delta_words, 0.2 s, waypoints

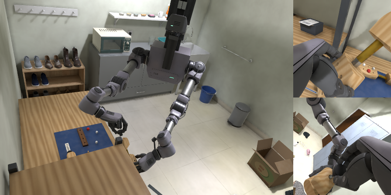R -10 763 818, 42 88 -21, 91 -41 11, 26, tips 15 25 124, 22 66 125, 5 65 125, -12 43 55, -28 40 51. L 83 947 770, -68 65 33, 44 0 90, 73, tips 13 -5 124, 25 -92 128, 5 -93 126, -15 -92 121, -31 -61 109. Base. Camera 1200, 10 54 84, 98 -18 0

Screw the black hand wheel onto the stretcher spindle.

R down 1 near 2 close 15t502520495i499488497m500493497r500499501l500500500 L up 2 near 1 tipaway 0 close 15t504464494i499513502m500513500r500503500l499499500 B500500500
